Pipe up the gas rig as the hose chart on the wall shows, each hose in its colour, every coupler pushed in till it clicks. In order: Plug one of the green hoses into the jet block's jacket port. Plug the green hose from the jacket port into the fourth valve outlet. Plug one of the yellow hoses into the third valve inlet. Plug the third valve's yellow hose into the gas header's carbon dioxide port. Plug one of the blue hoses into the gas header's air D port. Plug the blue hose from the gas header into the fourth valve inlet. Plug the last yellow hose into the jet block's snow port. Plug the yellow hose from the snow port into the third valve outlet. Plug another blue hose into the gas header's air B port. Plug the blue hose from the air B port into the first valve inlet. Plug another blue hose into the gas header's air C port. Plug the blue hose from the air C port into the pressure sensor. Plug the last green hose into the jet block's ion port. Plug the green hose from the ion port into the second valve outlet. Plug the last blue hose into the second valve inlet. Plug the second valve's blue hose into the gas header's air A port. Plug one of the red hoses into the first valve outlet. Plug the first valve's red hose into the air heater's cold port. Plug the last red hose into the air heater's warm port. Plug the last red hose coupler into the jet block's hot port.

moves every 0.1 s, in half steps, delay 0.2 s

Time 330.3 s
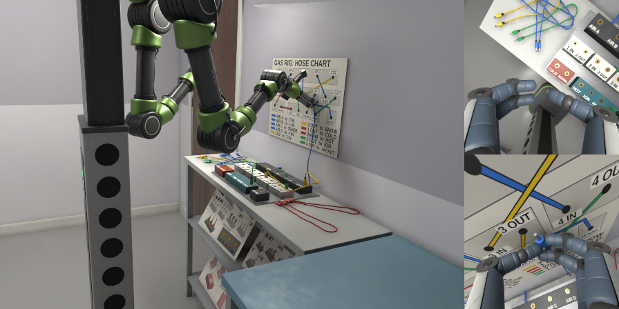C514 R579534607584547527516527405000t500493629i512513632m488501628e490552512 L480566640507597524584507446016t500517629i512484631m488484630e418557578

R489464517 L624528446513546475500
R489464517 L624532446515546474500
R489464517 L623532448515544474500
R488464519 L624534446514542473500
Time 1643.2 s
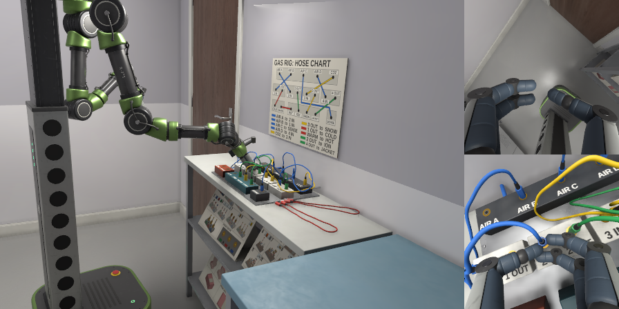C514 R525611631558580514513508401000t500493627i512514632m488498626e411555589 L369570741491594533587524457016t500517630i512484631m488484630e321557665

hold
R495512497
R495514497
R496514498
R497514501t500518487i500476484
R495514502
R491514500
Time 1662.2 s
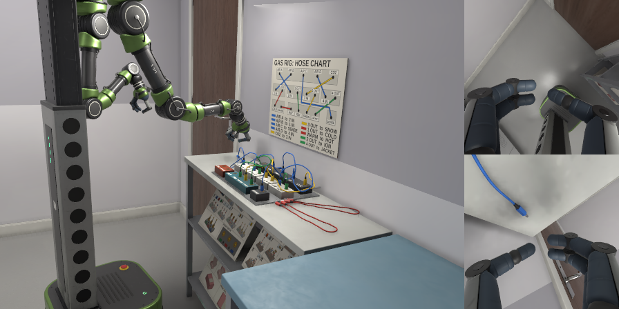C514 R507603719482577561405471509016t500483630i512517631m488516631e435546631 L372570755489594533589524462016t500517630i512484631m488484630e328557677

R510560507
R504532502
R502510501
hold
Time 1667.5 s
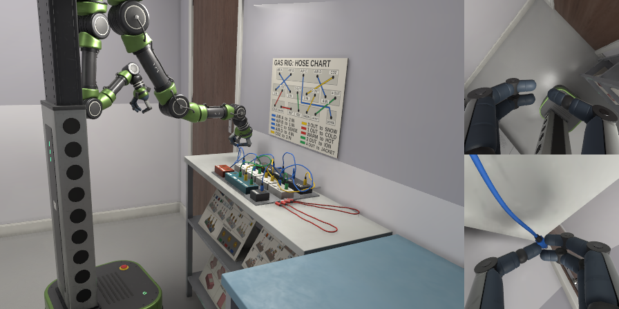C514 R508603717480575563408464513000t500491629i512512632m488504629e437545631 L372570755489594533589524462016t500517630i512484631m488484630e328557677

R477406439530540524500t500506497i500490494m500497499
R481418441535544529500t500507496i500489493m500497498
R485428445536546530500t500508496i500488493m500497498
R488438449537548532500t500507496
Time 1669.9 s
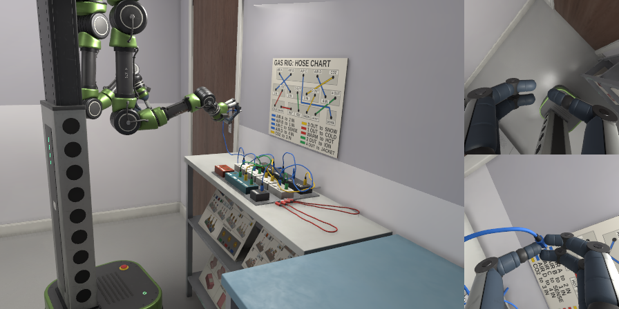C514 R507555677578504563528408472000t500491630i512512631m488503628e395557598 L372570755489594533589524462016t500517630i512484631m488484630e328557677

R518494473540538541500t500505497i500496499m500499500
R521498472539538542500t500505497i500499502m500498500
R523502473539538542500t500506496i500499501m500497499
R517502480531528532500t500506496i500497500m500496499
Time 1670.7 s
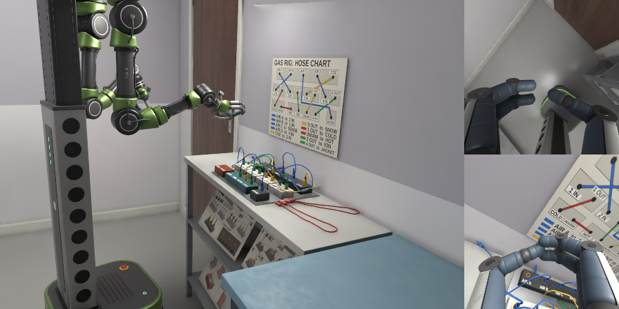C514 R513554670591519537540439432000t500496628i512504628m488503629e396558599 L372570755489594533589524462016t500517630i512484631m488484630e328557677

Rt500500501i500502501m500500501
Rt500493507i500509508m500508508
Rt500470518i500529518m500530518
Rt500449520i500554519m500544520
Rt500439511i500555512m500557511
Rt500457501i500544500m500545501
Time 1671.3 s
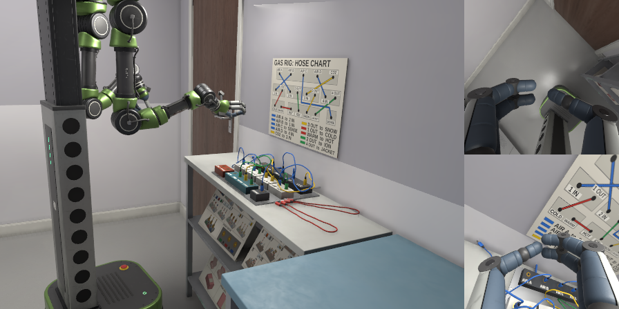C514 R513555670591519537540439432022t500480641i512520642m488518642e396558599 L372570755489594533589524462016t500517630i512484631m488484630e328557677

Rm500529496
Rt500490497m500514497
Rt500495498m500506498
R498496499501500503500t500502499i500497500m500498499
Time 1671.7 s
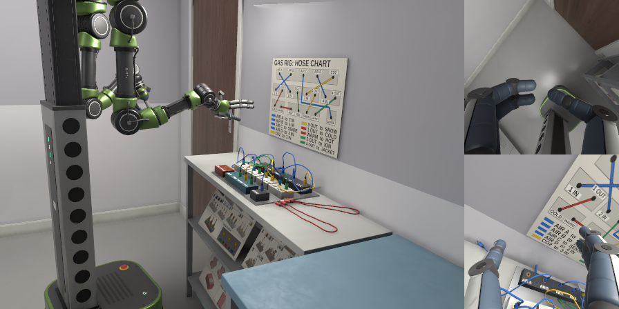C514 R513554670591519537540439432122t500430647i512570648m488568649e396558598 L372570755489594533589524462016t500517630i512484631m488484630e328557677

R498482504500500509500t500511500i500489500m500488500
R497468510501502521500t500511500i500489500
R496470521497502537500t500510499i500490499m500490499
R494484529496504552500t500510499i500490499m500490499
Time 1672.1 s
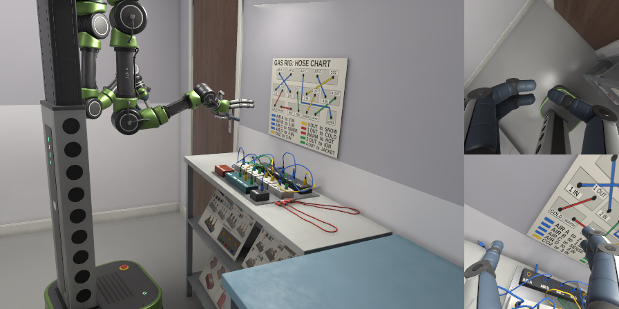C514 R513553671590521537542440432116t500433646i512566647m488566647e398558600 L372570755489594533589524462016t500517630i512484631m488484630e328557677

R494504533493504562500t500511500i500489500m500490500
R493518535491506565500t500512500i500488500m500488500
R493528535490506564500t500512500i500488500m500488500
R493534535488508563500t500511500i500488500m500489500
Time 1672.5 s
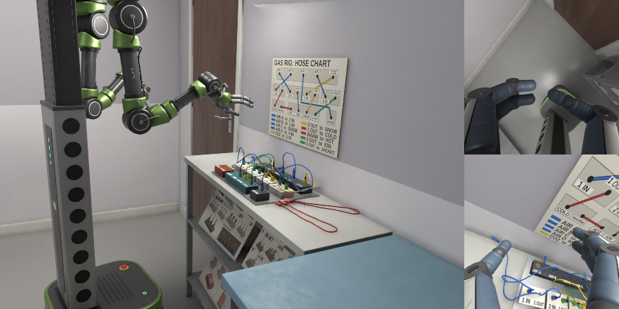C514 R512552674584542535554450432094t500444645i512555646m488555647e408557605 L372570755489594533589524462016t500517630i512484631m488484630e328557677

R496542534487508565500t500512500i500488500m500488500
R498548535485510564500t500512500i500488500m500488500
R502562532483510563500t500512500i500488500m500488500
R506574532482510562500t500512500i500488500m500488500
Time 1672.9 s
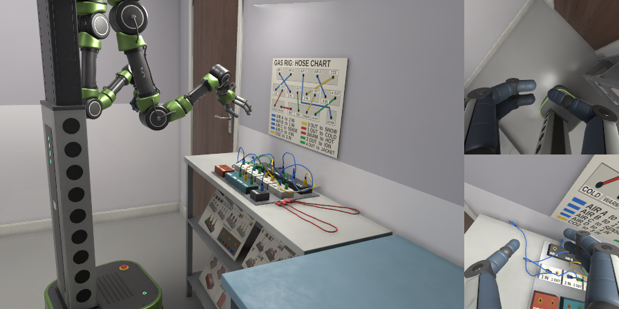C514 R511558680564572528566468432067t500457646i512541647m488542647e422554614 L372570755489594533589524462016t500517630i512484631m488484630e328557677

R511592526482508558500t500512500i500488500m500488500
R519606521483508554500t500512500i500488500m500488500
R523616512486506545500t500505499i500497499m500496499
R526622506488506537500t500516494i500488496m500487496
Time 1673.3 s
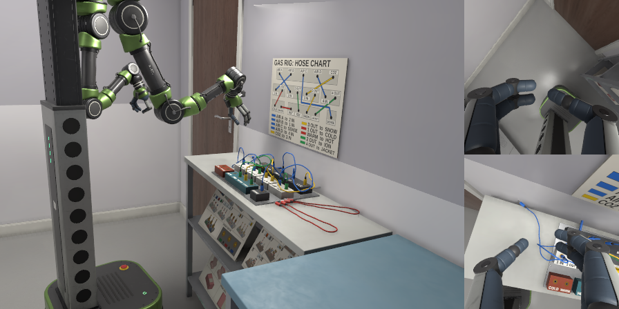C514 R511570686536592517570486430038t500472646i512527647m488528647e435548622 L372570755489594533589524462016t500517630i512484631m488484630e328557677

R525624499490504529500t500503499i500498499m500497499
R526622498491504522500t500515495i500488497m500488497
R521604495494504517500t500496503i500502502m500501502
R516580495495502511500t500505499i500496500m500496500
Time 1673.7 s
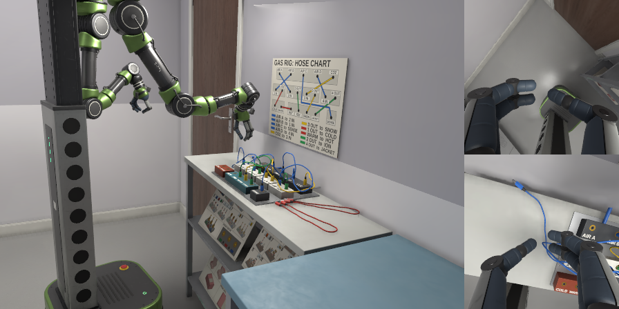C514 R515590687514599508570497429014t500485643i512517644m488517645e445542627 L372570755489594533589524462016t500517630i512484631m488484630e328557677

R507548495t500492503i500504502m500504502
R504524497m500503501
Rt500494502
hold
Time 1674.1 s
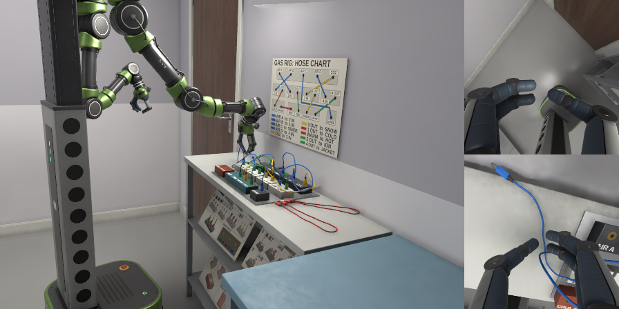C514 R518606687505600505569500428011t500487643i512515645m488514645e453537630 L372570755489594533589524462016t500517630i512484631m488484630e328557677

hold
hold
hold
hold
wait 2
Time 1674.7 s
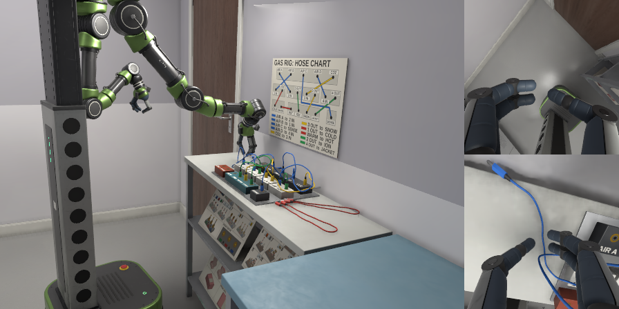C514 R519607687506600505569499428019t500481645i512517646m488518646e453536630 L372570755489594533589524462016t500517630i512484631m488484630e328557677

hold
R498512499499500502500
R499528497498500504500
R499542497495500504500
R499546497495500506500
R500546500495500506500
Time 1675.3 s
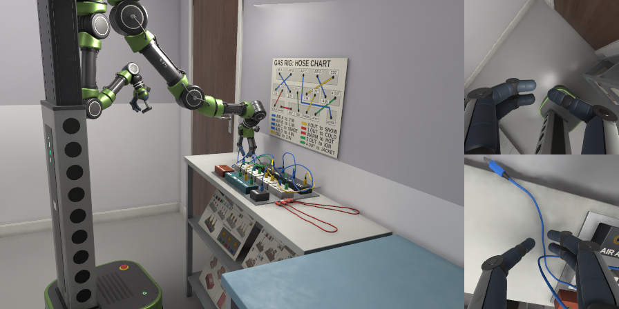C514 R519609687504600504569500428019t500481645i512517646m488518646e454535630 L372570755489594533589524462016t500517630i512484631m488484630e328557677

R498542499495500506500
R496530498
hold
hold
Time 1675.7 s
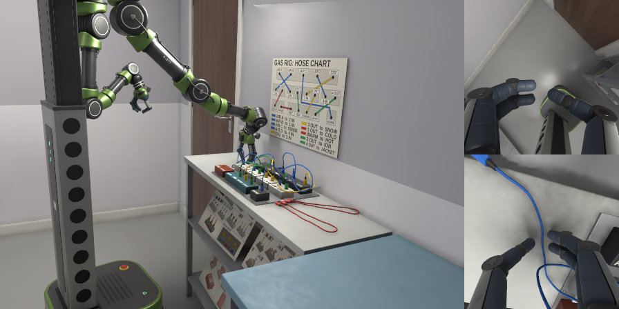C514 R519618686500600500569500428019t500481645i512517646m488518646e462527635 L372570755489594533589524462016t500517630i512484631m488484630e328557677

hold
hold
hold
Rt500504500i500496500m500496500
hold
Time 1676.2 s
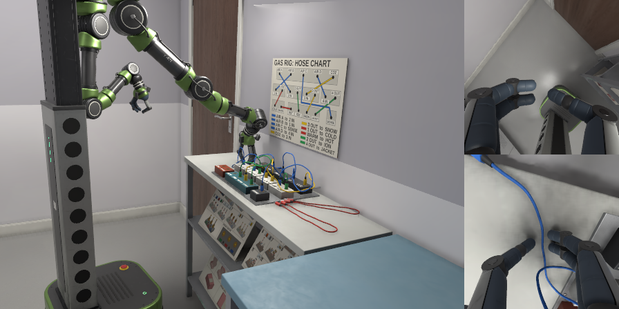C514 R519618686500600500569500428019t500481645i512517646m488518646e462526635 L372570755489594533589524462016t500517630i512484631m488484630e328557677

Rm500496500
Rt500504500i500496500m500496500
Rt500504500i500496500m500496500
Rt500504500i500496500m500496500
Rt500504500i500496500m500496500
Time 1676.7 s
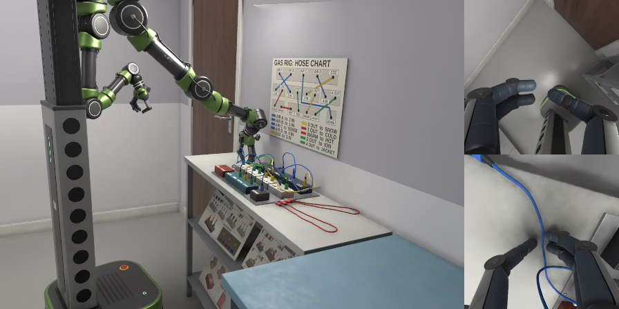C514 R519618687500600500569500428010t500486645i512513646m488513646e462526635 L372570755489594533589524462016t500517630i512484631m488484630e328557677

Rt500504500i500496500m500496500
Rt500504500i500496500m500496500
Rt500504500i500496500m500496500
Rt500504500i500495500m500496500
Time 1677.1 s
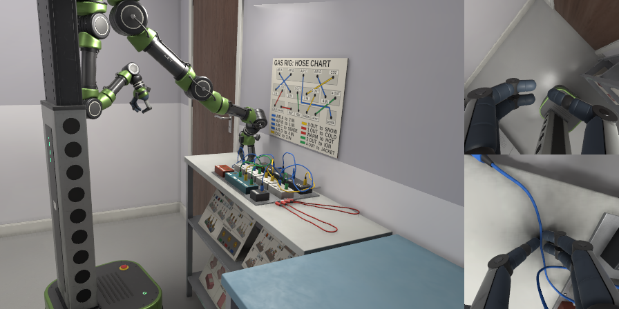C514 R519618687500600500569500428002t500490645i512509646m488509646e462526635 L372570755489594533589524462016t500517630i512484631m488484630e328557677

Rt500504500i500495500m500496500
Rt500504500i500495500m500495500
Rt500505500i500494500m500495500
Rt500506499
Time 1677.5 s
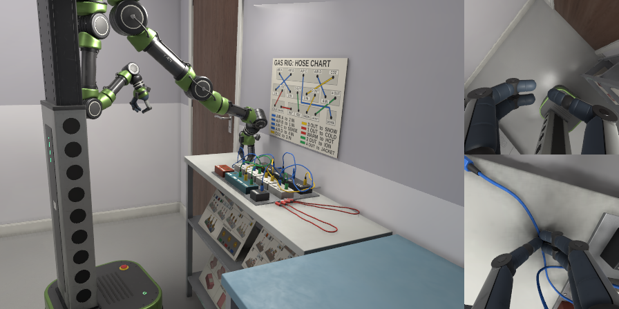C514 R519618686500600500569500428000t500492646i512506647m488506647e462526635 L372570755489594533589524462016t500517630i512484631m488484630e328557677

Rt500505498i500495498m500496498
Rt500511495i500490496m500491496
Rt500515492i500487493m500488494
Rt500515492m500488494
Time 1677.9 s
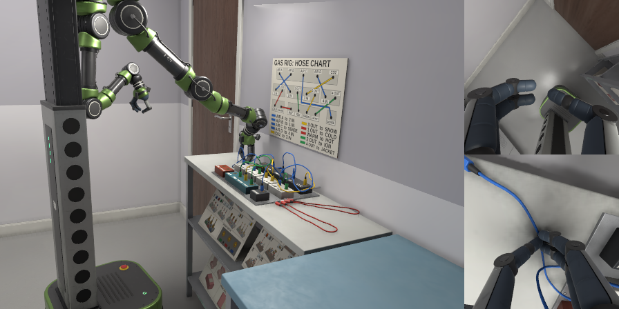C514 R519618686500600500569500428000t500493647i512504648m488504648e462526635 L372570755489594533589524462016t500517630i512484631m488484630e328557677

Ri500487494
hold
hold
hold
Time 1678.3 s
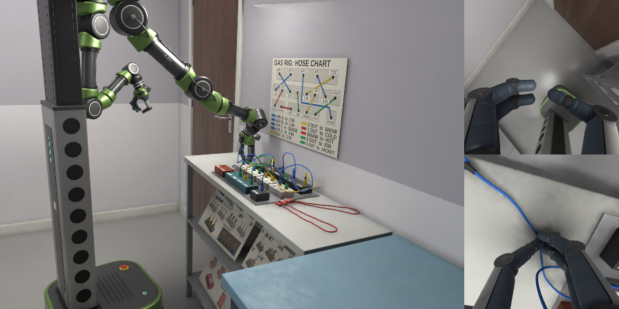C514 R519618686500600500569500428000t500496645i512502647m488502647e462526635 L372570755489594533589524462016t500517630i512484631m488484630e328557677

hold
hold
hold
hold
hold
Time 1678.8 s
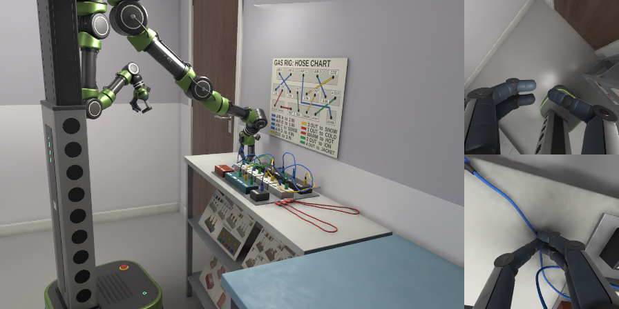C514 R519618686500600500569500428000t500496645i512502647m488502647e462526635 L372570755489594533589524462016t500517630i512484631m488484630e328557677

R485500508500506500500
R471500517500512500500
R452500527500522500500
R437500531500526500500
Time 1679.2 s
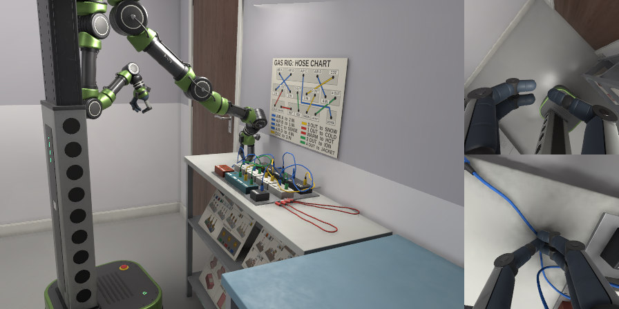C514 R518618687501600500567500426000t500496645i512502647m488502647e460529635 L372570755489594533589524462016t500517630i512484631m488484630e328557677

R426498527500530500500
R420498520500528500500
R419498508500526500500
R420498498502522501500
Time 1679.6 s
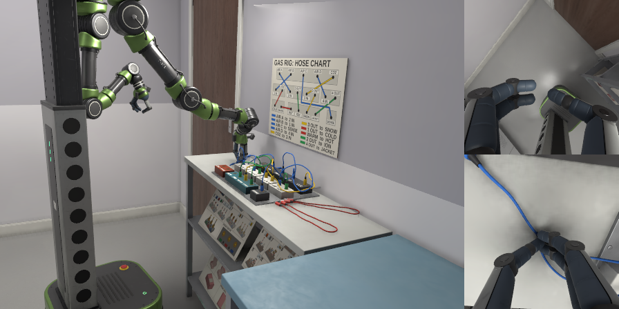C514 R509618692501600500557499418000t500496645i512502647m488502647e451537633 L372570755489594533589524462016t500517630i512484631m488484630e328557677

R421500487502518501500
R421500480502512501500
R424500473
R427500467499500502500
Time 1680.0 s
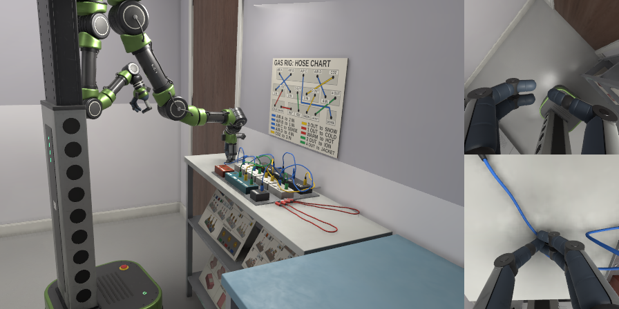C514 R496618692501600500546500411000t500496645i512502647m488502647e437547627 L372570755489594533589524462016t500517630i512484631m488484630e328557677

R430500462499492502500
R431500458499488502500
R433500455500486500500
R434500453500486500500
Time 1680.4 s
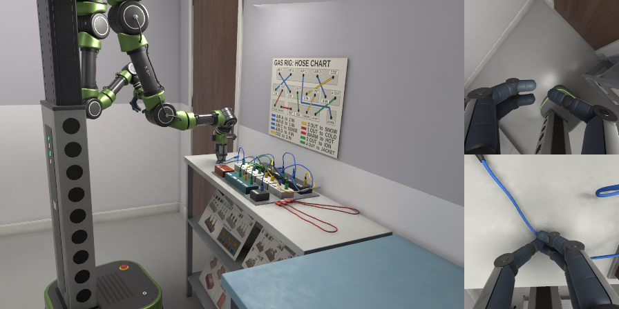C514 R483618686500600500548500412000t500496645i512502647m488502647e423553618 L372570755489594533589524462016t500517630i512484631m488484630e328557677

R437500452500484500500
R439500453500484500500
R448500460500484500500
R458500467499488502500
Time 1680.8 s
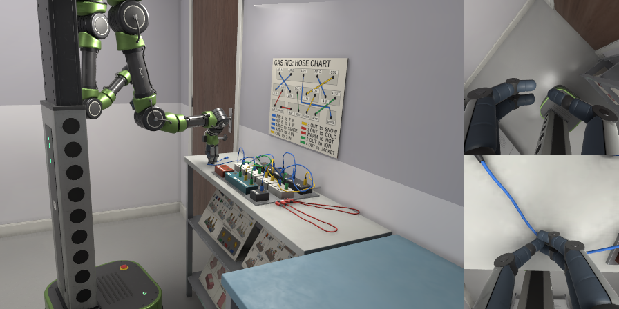C514 R474618679501600500554500416000t500496645i512502647m488502646e416556613 L372570755489594533589524462016t500517630i512484631m488484630e328557677

R474500480
hold
Rt500513494
hold
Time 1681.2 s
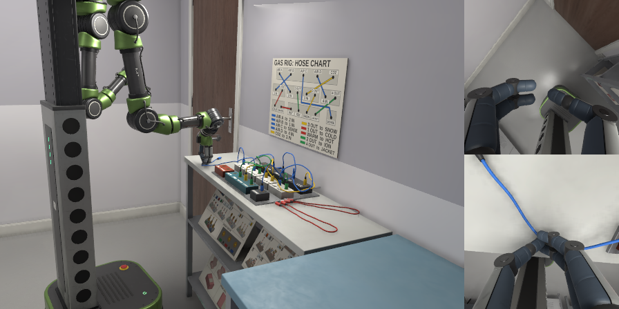C514 R468618674500600500559500420000t500496645i512501647m488502646e410557608 L372570755489594533589524462016t500517630i512484631m488484630e328557677

hold
hold
Rt500512494i500490495m500490495
Rt500504497i500498497m500498498
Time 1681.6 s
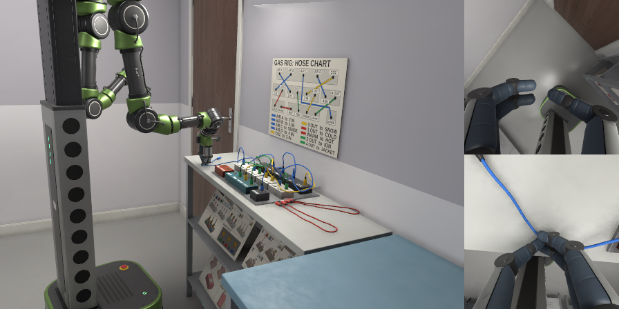C514 R468618674500600500560500420000t500496645i512501647m488502646e410557608 L372570755489594533589524462016t500517630i512484631m488484630e328557677

Rt500489500i500512499m500512500
Rt500480500i500519499m500520500
Rt500479501i500519500m500521500
Rt500487501
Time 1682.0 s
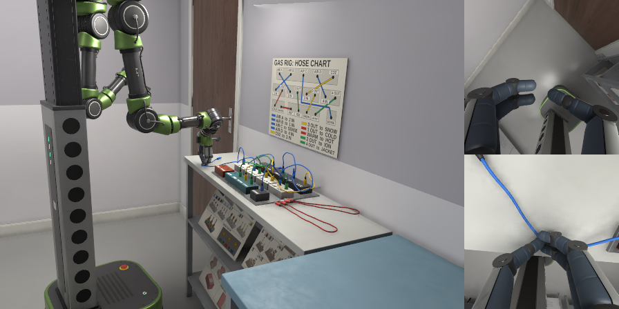C514 R468618674500600500560500420004t500488645i512509646m488510646e410557608 L372570755489594533589524462016t500517630i512484631m488484630e328557677

Rm500506500
hold
hold
hold
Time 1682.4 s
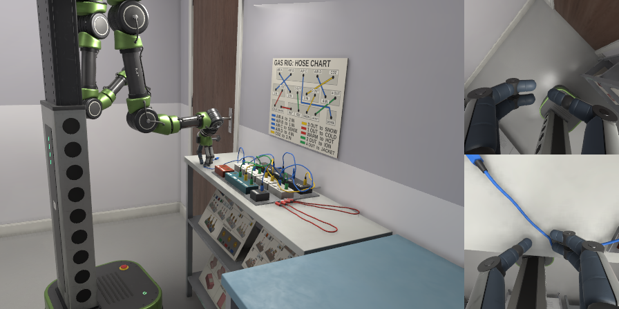C514 R468618674500600500560500420030t500476646i512522646m488523646e410557608 L372570755489594533589524462016t500517630i512484631m488484630e328557677

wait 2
R499498497
R499492497
R498484499
R498468504
R499452511
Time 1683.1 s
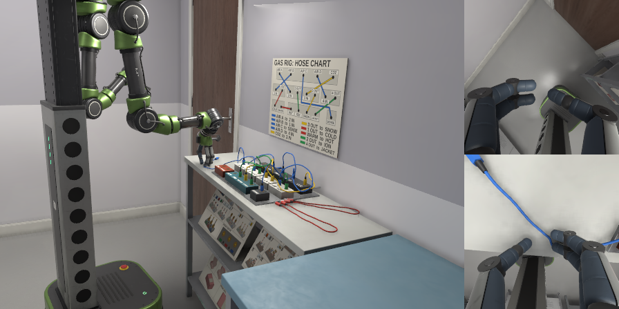C514 R468618674500600500560500420030t500476646i512522646m488523646e410557608 L372570755489594533589524462016t500517630i512484631m488484630e328557677

R502434519
R505420530
R510412539
R510412546
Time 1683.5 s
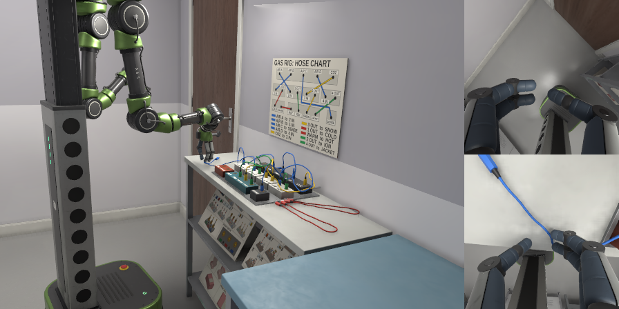C514 R468611675500600500559500420030t500476646i512522646m488523646e410557608 L372570755489594533589524462016t500517630i512484631m488484630e328557677

R509426543
R507446535
R503470520
hold
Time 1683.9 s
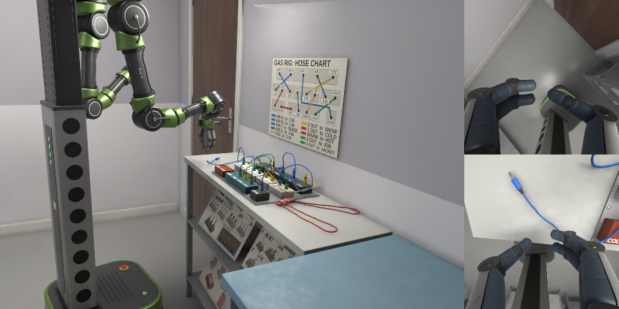C514 R470597682500600500559500420030t500476646i512522646m488523646e415556613 L372570755489594533589524462016t500517630i512484631m488484630e328557677

hold
hold
hold
Rt500497501i500504501m500503501
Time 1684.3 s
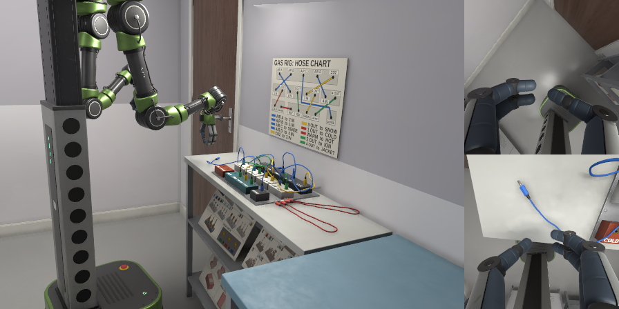C514 R470594685500600500560500420030t500476646i512522646m488523646e417555615 L372570755489594533589524462016t500517630i512484631m488484630e328557677

Rt500484504i500517504m500516504
Rt500468504i500535504m500534504
Rt500458500i500540501m500540501
Rt500463496i500536496m500536496
hold
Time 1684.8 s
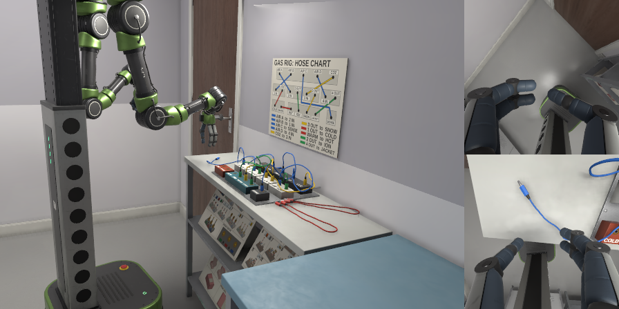C514 R470594685500600500560500420087t500447650i512552651m488552651e417555615 L372570755489594533589524462016t500517630i512484631m488484630e328557677

Rt500490497i500511497
hold
Rt500500499i500500499m500500499
R497486501501496494500t500509500i500490500m500491500
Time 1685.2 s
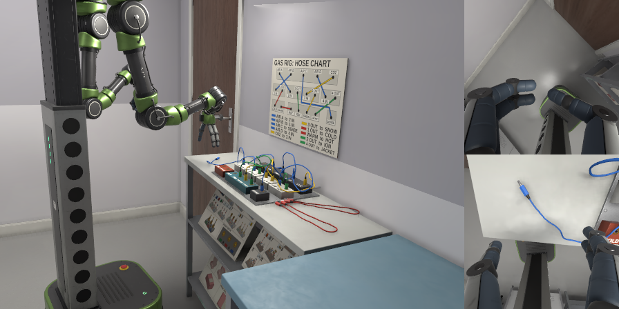C514 R470594685500600500560500420126t500425646i512574647m488573647e417555615 L372570755489594533589524462016t500517630i512484631m488484630e328557677

R496468503501488485500t500512500i500488500m500488500
R497458505503478472500t500512500i500488500m500488500
R496458507502468461500t500511500i500489500m500489500
R495468509501460453500t500511500i500488500m500488500
R495476511500456451500t500511500i500488500m500488500
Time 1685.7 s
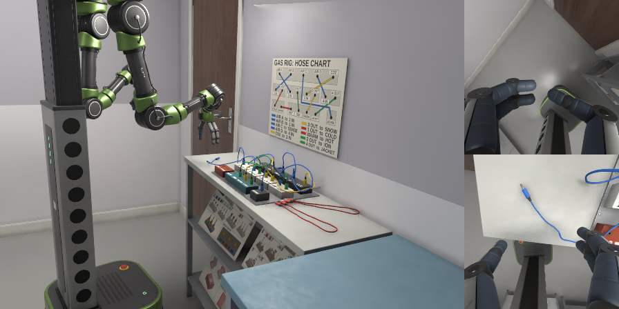C514 R470590686507600501564496423108t500436646i512562647m488562647e416555615 L372570755489594533589524462016t500517630i512484631m488484630e328557677

R495484511498454452500t500511499i500488499m500488499
R495490511498452452500t500511497i500488494m500488494
R495494511495450453500t500511492i500488489m500488489
R495496509494450454500t500513486i500487485m500487485
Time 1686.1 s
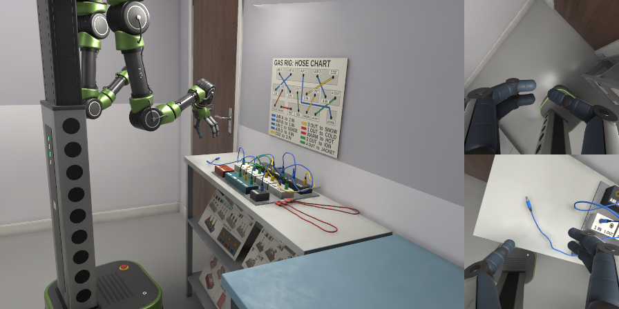C514 R470586687532595506576478439082t500449646i512548647m488548646e411556613 L372570755489594533589524462016t500517630i512484631m488484630e328557677

R497498510491448455500t500512487i500489489m500489489
R497498510491448457500t500512491i500489494m500489494
R497502510488448458500t500511496i500490498m500490498
R500502509487448460500t500510499i500488500m500488500
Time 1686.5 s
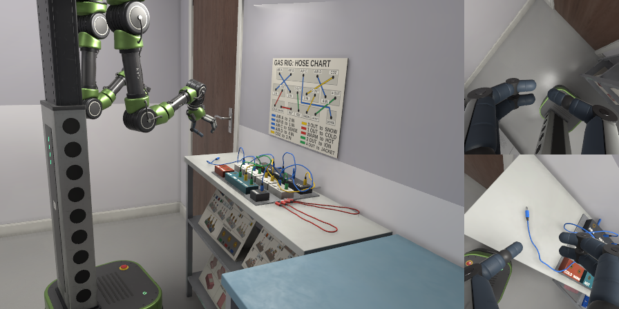C514 R470585689553584515582455463049t500465634i512531632m488531632e407557609 L372570755489594533589524462016t500517630i512484631m488484630e328557677

R502504510486446461500t500509500i500496500m500496500
R502506510485446463500t500508496i500495498m500495498
R504506509482446464500t500504500i500496500m500496500
R504508509480446465500t500505497i500495498m500495498
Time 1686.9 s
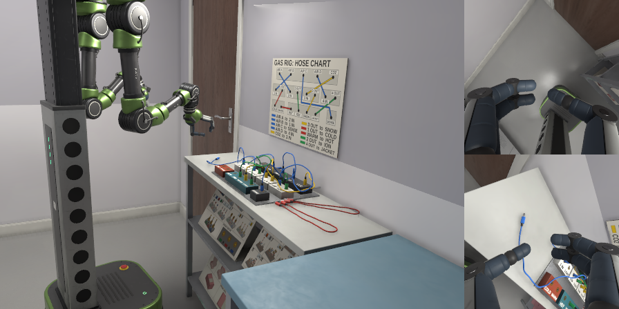C514 R471585692565571528575435491026t500477630i512520631m488520631e403558605 L372570755489594533589524462016t500517630i512484631m488484630e328557677

R506510510479444467500t500512494i500490496m500490496
R506512510478444469500t500503499i500498499m500498499
R508514511477444470500t500508497i500493498m500493498
R510514512475444469500t500494505i500504503m500504503
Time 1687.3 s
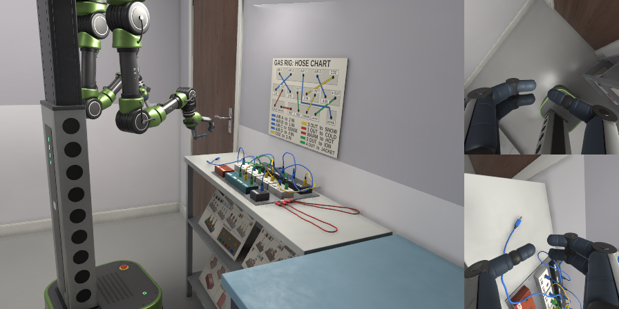C514 R472586694567562541559422520013t500485627i512515629m488515629e402558603 L372570755489594533589524462016t500517630i512484631m488484630e328557677

R512516511474444471500t500495504
R514518512473446470500
R516520513472446472500
R517522515469446473500
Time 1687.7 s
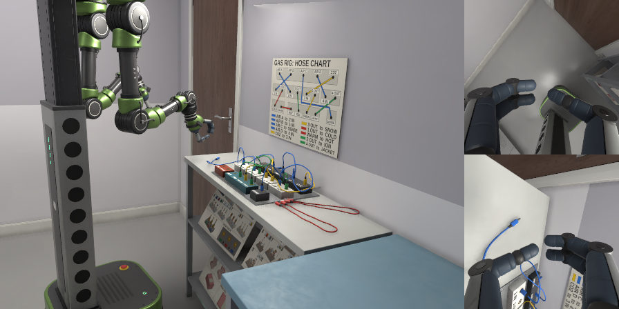C514 R474589696562557554534419547011t500485628i512514630m488514630e401558602 L372570755489594533589524462016t500517630i512484631m488484630e328557677

R519526516468446475500
R520528517468446475500
R521532515467446476500
R523534516465446476500
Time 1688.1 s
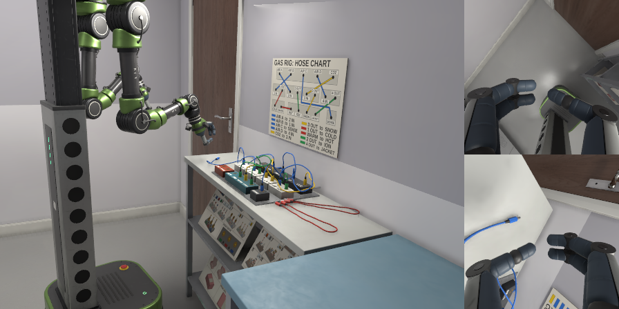C514 R476592699552558562504425566016t500483630i512516630m488516630e402558604 L372570755489594533589524462016t500517630i512484631m488484630e328557677

R522538518464448477500
R520544517462448478500
R520550517462450478500
R519560516461450480500
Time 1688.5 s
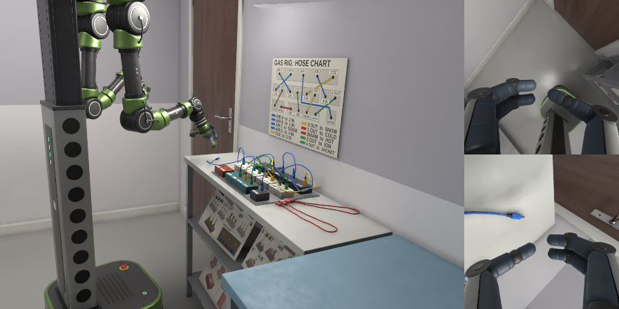C514 R480598702541564565473441576016t500483630i512516630m488516630e405557608 L372570755489594533589524462016t500517630i512484631m488484630e328557677

R516564513464456482500
R510564507470464485500
R504548505480476490500
R500528500489486495500
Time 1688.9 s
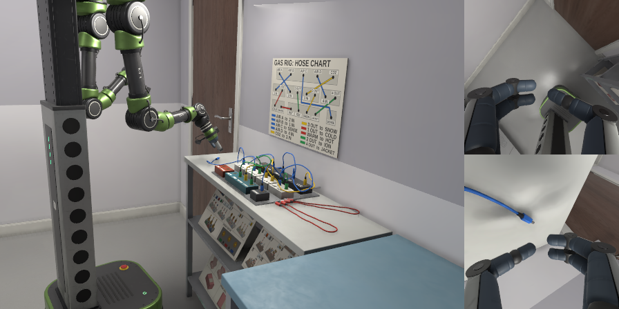C514 R483608705530574560446462575016t500483630i512516630m488516630e409557613 L372570755489594533589524462016t500517630i512484631m488484630e328557677

R500510500
hold
hold
R499500497
